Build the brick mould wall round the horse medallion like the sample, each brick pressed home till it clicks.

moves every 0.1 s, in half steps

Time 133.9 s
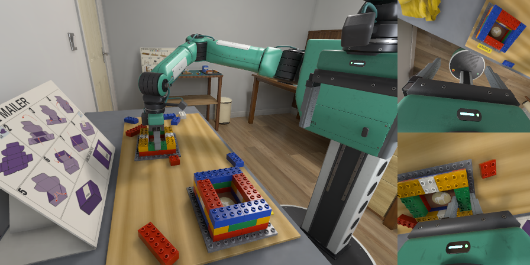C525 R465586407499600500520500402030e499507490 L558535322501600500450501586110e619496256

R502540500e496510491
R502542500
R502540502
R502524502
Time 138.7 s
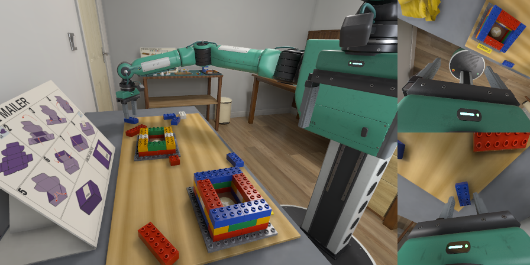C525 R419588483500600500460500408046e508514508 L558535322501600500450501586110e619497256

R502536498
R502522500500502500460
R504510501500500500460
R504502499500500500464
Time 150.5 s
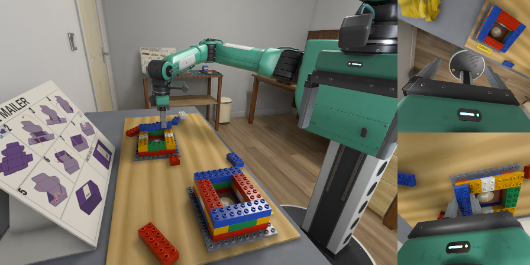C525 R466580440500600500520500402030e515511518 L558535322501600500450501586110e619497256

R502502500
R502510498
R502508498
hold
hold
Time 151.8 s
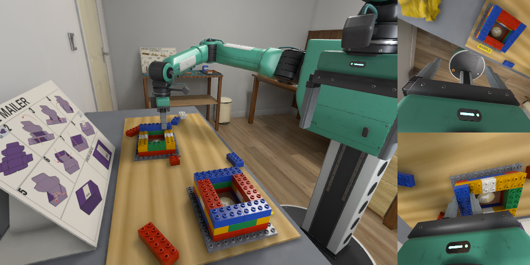C525 R466582440499600500520500402030e515512517 L558536322501600500450501586110e619497256

R504502501
hold
hold
hold
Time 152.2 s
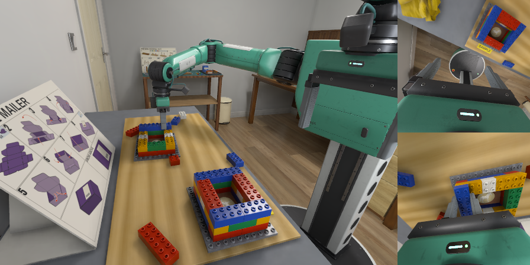C525 R466582440499600500520500402030e515512518 L558535322501600500450501586110e619497256

R506502501500500498516
hold
hold
R502496500
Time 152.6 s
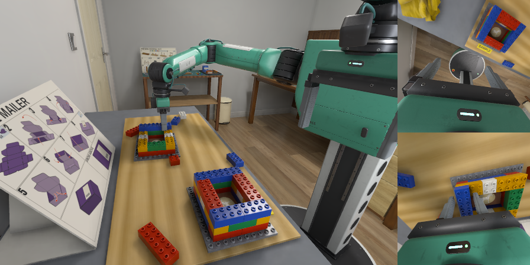C525 R466582440500600501520500402046e515512518 L558535322501600500450501586110e619497256

hold
hold
hold
R502482498e498492498
R504466501500496502500e502486500
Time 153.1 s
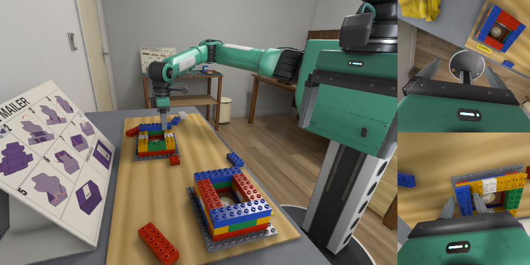C525 R466581440500600500520500402046e515511518 L558535322501600500450501586110e619496256

R504458511500484502500
R506460523500472500500
R510470536500466500500
R512480547500462500500
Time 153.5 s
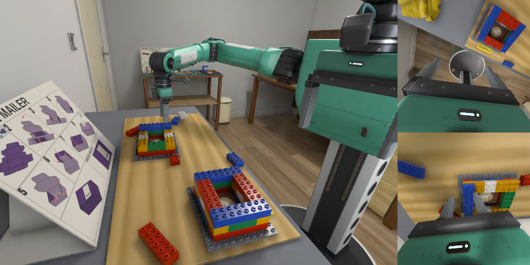C525 R467574444500600500533500406046e519511522 L558535322501600500450501586110e619496256

R511490551500462500500
R511498553500462500500
R511504553500462500500
R513506553502462500500
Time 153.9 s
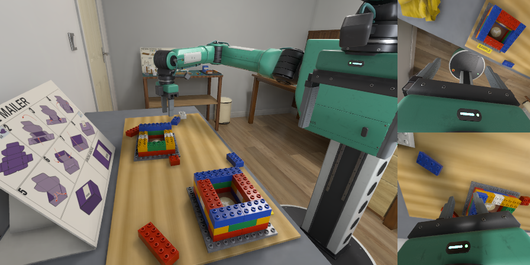C525 R469573456500600500561500421046e526515529 L558535322501600500450501586110e619496256

R513508553502462500500
R511508551500462500500
R511508551500462500500
R513510551500462500500
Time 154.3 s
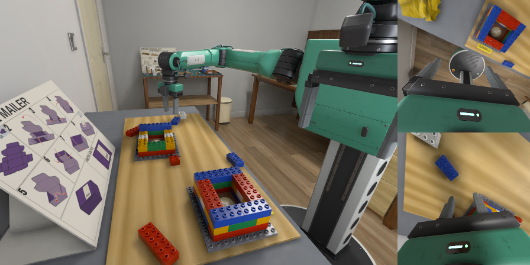C525 R471575466500600500578500438046e534520536 L558535322501600500450501586110e619497256

R513512551500462500500
R511514551500462500500
R511518549502462500500
R510522545502462500500
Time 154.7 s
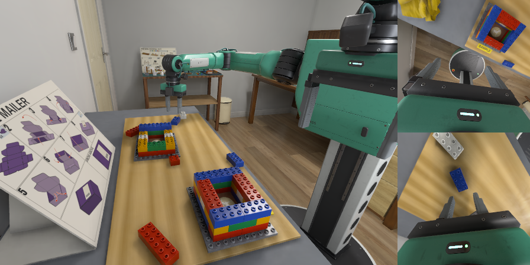C525 R473579478500600500594500465046e542524541 L558535322501600500450501586110e619497256

R508524532500468500500e521518508
R506526521500476500500
R504526511500486500500
R503522505
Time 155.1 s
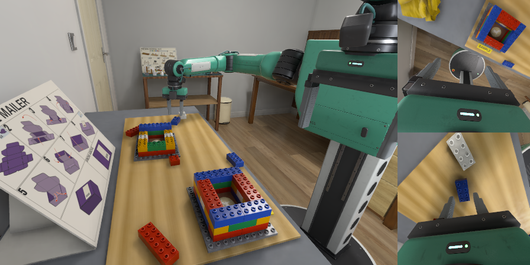C525 R474585483500600500599500483046e545526543 L558535322501600500450501586110e619497256

R502512500
R502502498
hold
hold
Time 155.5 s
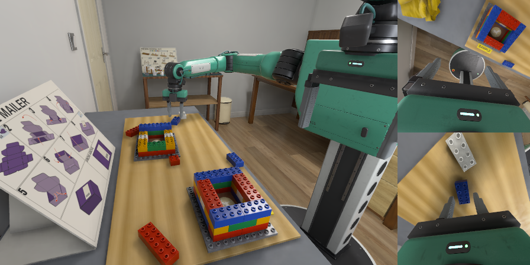C525 R474587483500600500599500483046e545526543 L558535322501600500450501586110e619497256

R504504503500502500500
R503512507
R503522507
R502524502
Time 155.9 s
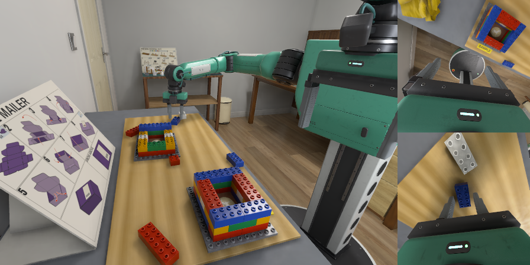C525 R474589484501600500598499482046e546527543 L558535322501600500450501586110e619497256

R502522498
R502516498502502502460
R502508500502502502460
R502502500500500500460
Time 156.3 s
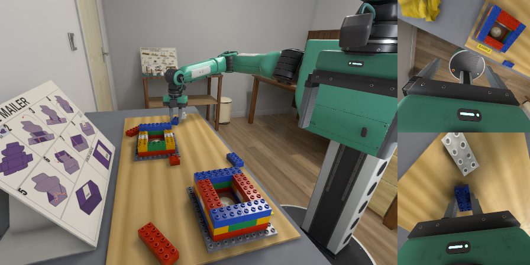C525 R474594484500600501598500482030e545526543 L558535322501600500450501586110e619497256

R504500499500500500469
R502500498500500500500
hold
R502500500
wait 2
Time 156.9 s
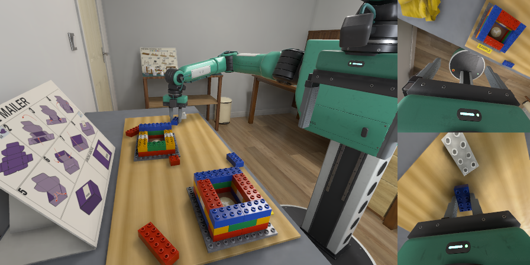C525 R474594484500600501598500482030e545526543 L558535322501600500450501586110e619497256

R502484500
R503464496500502500500
R503436486500514500500
R503420474500528500500
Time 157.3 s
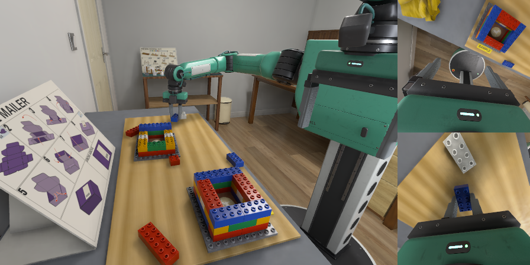C525 R474589484500600501598500480030e545526543 L558535322501600500450501586110e619497256

R501420449500536500500
R501434429500538500500
R500454413500538500500
R501470405500536500500
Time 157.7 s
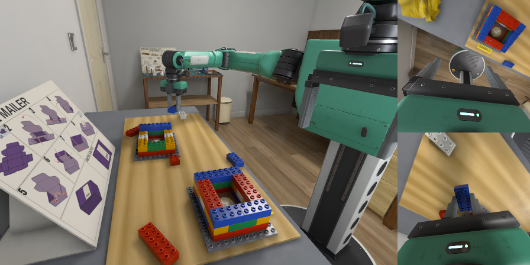C525 R474574472500600500590500455030e536521538 L558535322501600500450501586110e619497256

R502480401500536500500e434456447
R501482396500538500500
R500480400500540500500
R500482398498540500500
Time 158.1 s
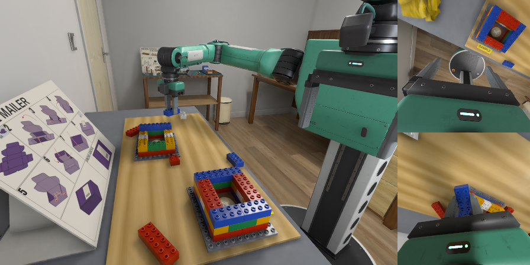C525 R473570451501600501574500433030e523512526 L558535322501600500450501586110e619497256

R500482398500538502500
R500482398500538502500
R503484397500538500500e444460417
R502490401498538500500e450462416
